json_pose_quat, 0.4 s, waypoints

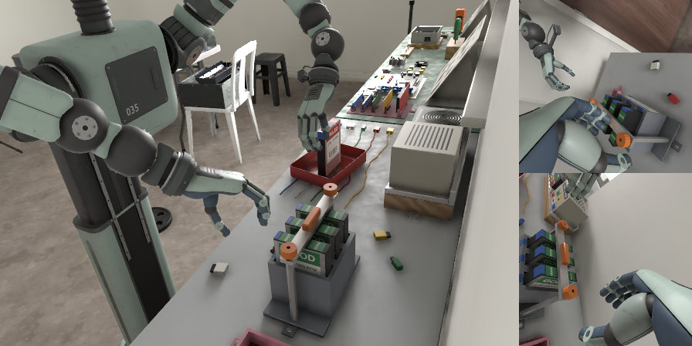R 462 -169 273, 28 3 -96, 72 65 23, 47, tips 13 10 105, 17 69 105, 3 69 105, -11 70 102. L 465 139 267, 24 -4 -97, 18 98 1, 47, tips 12 -10 104, 18 -69 106, 4 -69 105, -10 -69 102. Base. Camera 758 -570 650, -46 73 -51, 87 48 -11
{"right": {"position": [0.462, -0.169, 0.273], "rotation": [0.121, 0.413, 0.900, 0.074], "gripper": 0.047, "thumb": [0.013, 0.010, 0.105], "index": [0.017, 0.069, 0.105], "middle": [0.003, 0.069, 0.105], "ring": [-0.011, 0.070, 0.102]}, "left": {"position": [0.465, 0.139, 0.267], "rotation": [0.124, 0.092, 0.988, -0.009], "gripper": 0.047, "thumb": [0.012, -0.010, 0.104], "index": [0.018, -0.069, 0.106], "middle": [0.004, -0.069, 0.105], "ring": [-0.010, -0.069, 0.102]}, "base": [0.000, 0.000, 0.000]}

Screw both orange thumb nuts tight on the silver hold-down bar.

{"right": {"position": [0.458, -0.175, 0.277], "rotation": [0.137, 0.372, 0.915, 0.072], "gripper": 0.048, "thumb": [0.013, 0.009, 0.105]}, "left": {"position": [0.455, 0.152, 0.276], "rotation": [0.154, -0.018, 0.987, -0.031], "thumb": [0.013, -0.010, 0.104]}}
